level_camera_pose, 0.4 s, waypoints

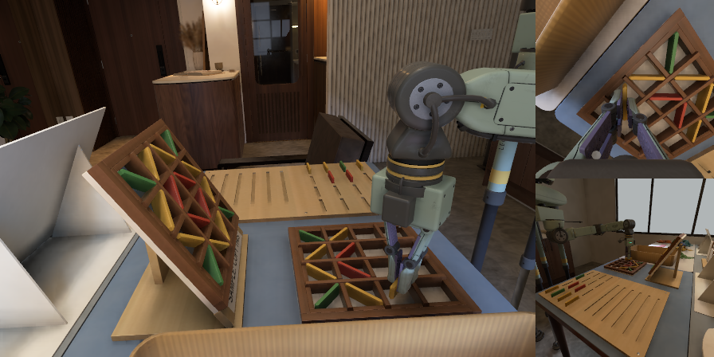R 173 303 364, 1 100 0, -72 1 69, 6. Base. Camera 354, -2 38 92, 100 5 0
R543576341501600500428501569006 B500500500

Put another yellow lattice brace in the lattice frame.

R543578341501600500428501569000
